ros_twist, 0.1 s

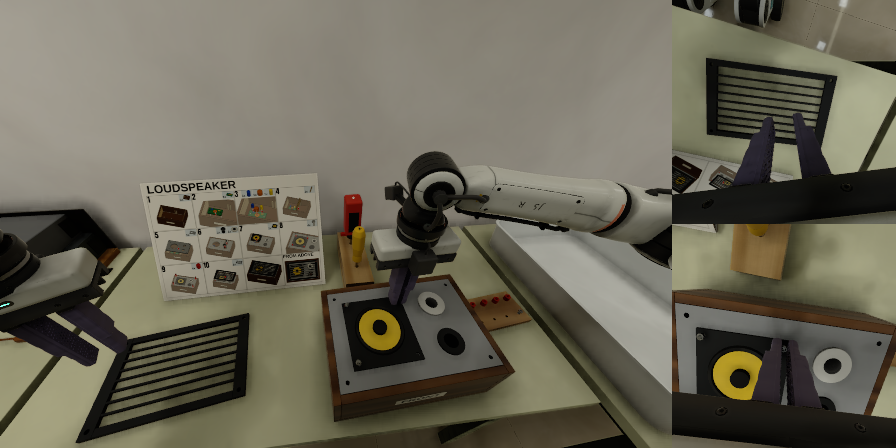R 382 -188 909, 0 1 -100, -4 -100 -1, 8. L 360 299 950, 0 0 -100, -33 95 0, 24. Base. Camera 154 -16 1308, 76 -15 -63, -19 -98 0

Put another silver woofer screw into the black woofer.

right_twist: {linear: {x: 0.000, y: 0.000, z: 0.000}, angular: {x: 0.00, y: 0.00, z: 0.00}}
right_gripper: {position: 0.022}
left_twist: {linear: {x: 0.000, y: 0.000, z: 0.000}, angular: {x: 0.00, y: 0.00, z: 0.00}}
left_gripper: {position: 0.024}
cmd_vel: {linear: {x: 0.000, y: 0.000}, angular: {z: 0.00}}
